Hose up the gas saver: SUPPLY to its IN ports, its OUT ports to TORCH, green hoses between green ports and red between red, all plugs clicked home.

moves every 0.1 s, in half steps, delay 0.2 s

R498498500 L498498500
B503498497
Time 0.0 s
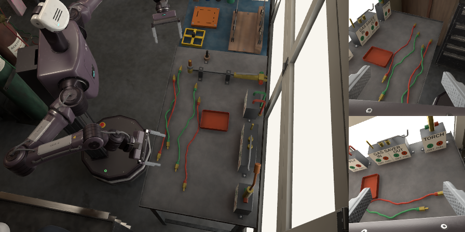C563 R468790356578563502482526405110e342754335 L474782494515555418401506486110e395763577

B511492488
R500500500 B521485476
B531478465
L508504490 B539472457
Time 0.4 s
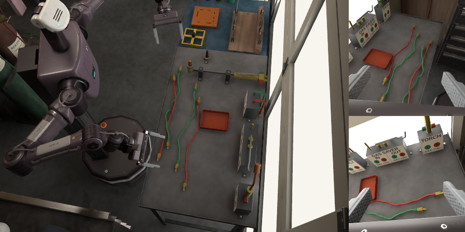C563 R468789352578563500480526405110e343753334 L477782491514555418401506488110e399763575

B545467451
B547464447
B547464447
B545466449
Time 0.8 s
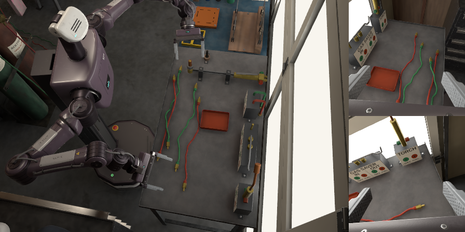C563 R474790326577563490467526409110e346753327 L503783462502555417400506502110e432763559

B540470454
B534475461
B526481470
B517488481
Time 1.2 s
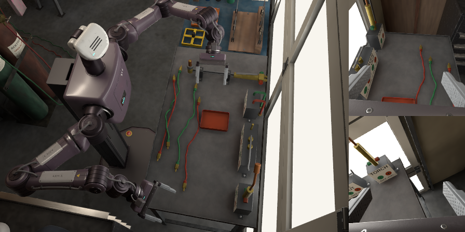C563 R475790297575563478454526415110e347754318 L523783426489556418402506517110e469763534

B507496492
hold
hold
hold
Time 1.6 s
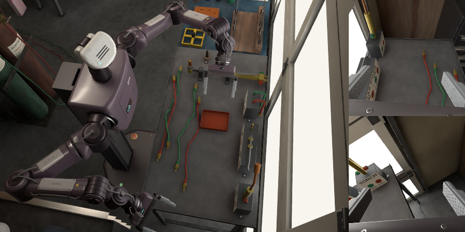C563 R474790288573563475449526418110e348754314 L529782415485556418403506522110e483763522

hold
hold
hold
hold
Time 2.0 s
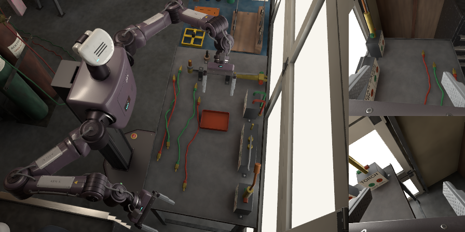C563 R473790289573563475449526418110e348753314 L528782416485555418403506522110e483763522

L494496506
hold
L499500503
R500510500e504508495 L500510500e502510496
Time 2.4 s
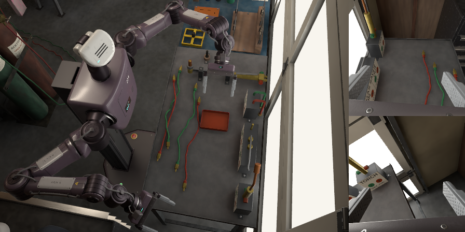C563 R473790289574563475449526418110e348753314 L528782416485556418403506522110e483763522

R500526500e504526495 L497526499e503526498
R498540501e502538496 L498540501e502540499
R497546502e502542499 L498546504e502544499
R497546502e502538499 L497546502e500542500
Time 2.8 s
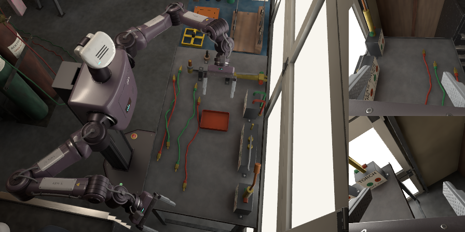C563 R474794289573563475449526418110e348756314 L528787416485556418403506522110e483766522

R497540502e502538496 L497540502e500542500
R497532502e504540495 L497532502e503540498
R498516501e506530494 L498516501e504524495
hold
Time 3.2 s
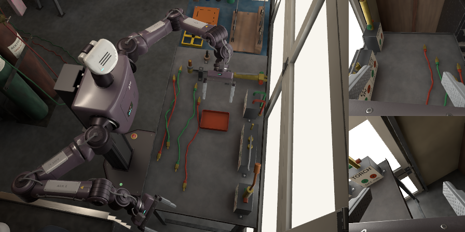C563 R473804289573563475449526418110e348765314 L528797416485555418403506522110e483776522

hold
hold
hold
R502504508 L497504499501496502500
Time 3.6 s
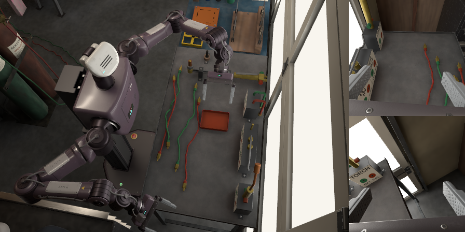C563 R474805289573563475449526418110e348769314 L528798416485556418403506522110e483779522

R508508514503502501497 L499510494502492503497
R515516522508506502500 L499516489502484508500
R520524528508508502494 L498524485504476511494
R525530536509510504500 L498530480506470515500
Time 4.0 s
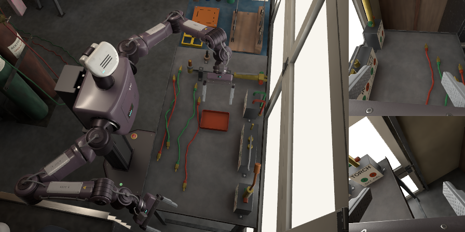C563 R475807291573564475448527419110e349769313 L528799415488556418402503517110e483779522

R526534543510510506497 L498532480506468515495
R526534545510510506500 L497534483506466515500
R523532545510510506496 L498534488509466516497
R518530545510510506500 L495532491508466514500
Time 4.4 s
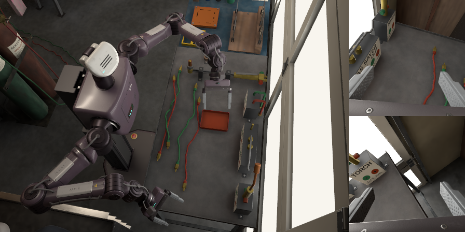C563 R481814299569568475442531425101e358767304 L528806410500559419401492494101e482783523

R517528546508510507500 L495532491508466514497
R514528545508512507500 L496532498508466514500
R514528545509512508495 L497534499509466511497
R511528544508510509500 L497532502509464511500
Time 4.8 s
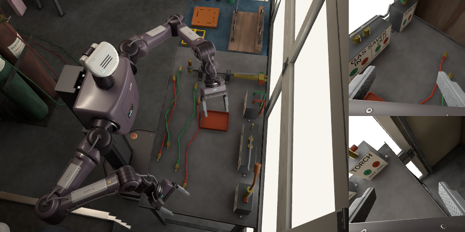C563 R486821308563573475434534433097e372768295 L528814408513565425407482468095e482786522

R509526541505510509497 L496530505509466511497
R505518529504508507500 L496520505507476508500
R500508516502506503500 L498510504505486504500
R499504510501504502500 L496506505502492503500
